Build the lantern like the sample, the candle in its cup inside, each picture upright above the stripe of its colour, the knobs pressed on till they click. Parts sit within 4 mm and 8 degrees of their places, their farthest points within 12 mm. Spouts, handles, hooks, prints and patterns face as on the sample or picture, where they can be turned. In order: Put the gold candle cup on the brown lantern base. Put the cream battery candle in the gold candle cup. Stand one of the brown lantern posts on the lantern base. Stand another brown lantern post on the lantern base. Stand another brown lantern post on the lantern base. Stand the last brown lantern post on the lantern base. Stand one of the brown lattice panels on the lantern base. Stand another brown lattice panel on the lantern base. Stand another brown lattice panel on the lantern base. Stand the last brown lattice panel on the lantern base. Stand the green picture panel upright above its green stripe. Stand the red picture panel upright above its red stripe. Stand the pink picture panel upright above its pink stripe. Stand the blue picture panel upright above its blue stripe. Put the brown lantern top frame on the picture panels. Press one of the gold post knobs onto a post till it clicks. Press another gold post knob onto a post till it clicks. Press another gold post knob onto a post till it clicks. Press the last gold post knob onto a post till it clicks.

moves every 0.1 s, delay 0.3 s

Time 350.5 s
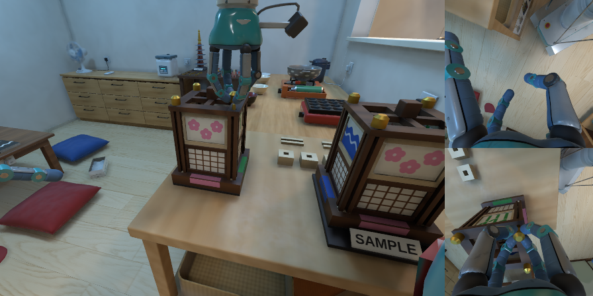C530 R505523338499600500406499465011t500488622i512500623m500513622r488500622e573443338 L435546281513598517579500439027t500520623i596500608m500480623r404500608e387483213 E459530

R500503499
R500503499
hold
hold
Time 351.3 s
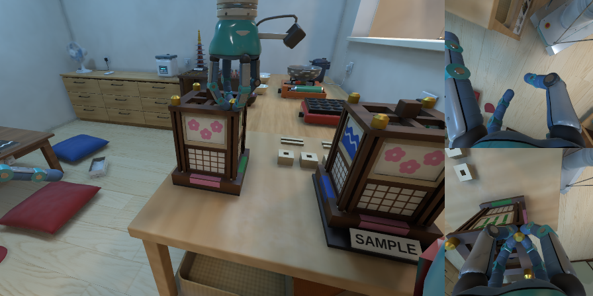C530 R505526338499600500406499465011t500488622i512500623m500513622r488500622e573444339 L435546281513598517579500439027t500520623i596500608m500480623r404500608e387483213 E459530

Rt500497500i503500500m500503500r497500500
Rt500496500i504500500m500504500r496500500
hold
Rt500497500i503500500r497500500
hold
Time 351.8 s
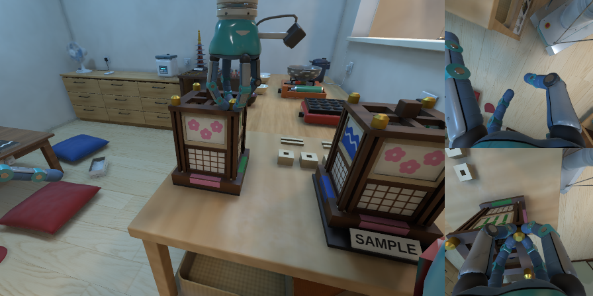C530 R505526338499600500406499465016t500485623i515500623m500515623r485500623e573444339 L435547281513598517579500439027t500520623i596500608m500480623r404500608e387483213 E459530

hold
Ri501500500r499500500
R501494500t500499500i501500500m500501500
R501489499499500500500
R500486499
R500487499
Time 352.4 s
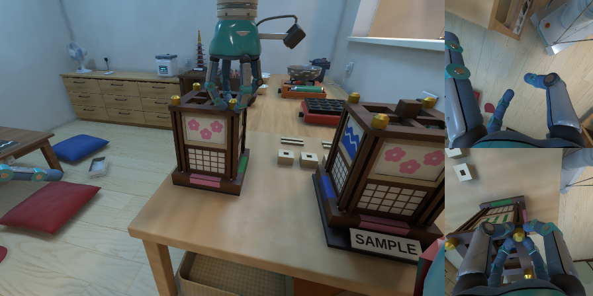C530 R505526338499600500406499465024t500481623i519500623m500519623r481500623e573444339 L435546281513598517579500439027t500520623i596500608m500480623r404500608e387483213 E459530

R501492500
hold
hold
R500499499t500503500i496500500m500497500r503500500
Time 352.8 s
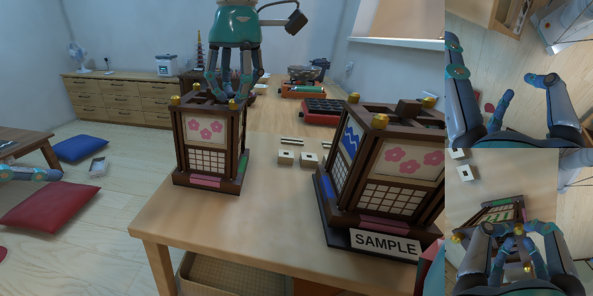C530 R505522337499600500406499465025t500481623i519500623m500519623r481500623e574443338 L435546281513598517579500439027t500520623i596500608m500480623r404500608e387483213 E459530

Rt500504500m500496500r504500500
Ri495500500r504500500
Rt500504500i495500500m500496500r504500500
Rt500504500i495500500m500496500r505500500
Rt500504500i495500500m500496500
